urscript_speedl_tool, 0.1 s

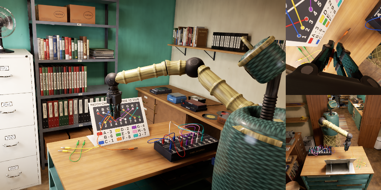R -145 520 1402, 9 99 8, 74 -1 -67, 12. Camera 1575, 1 26 97, 100 -5 0

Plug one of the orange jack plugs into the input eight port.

speedl(in_tool([-0.052, -0.006, -0.230, 0.04, -0.73, -0.04]), a=5)
rq_move(255)
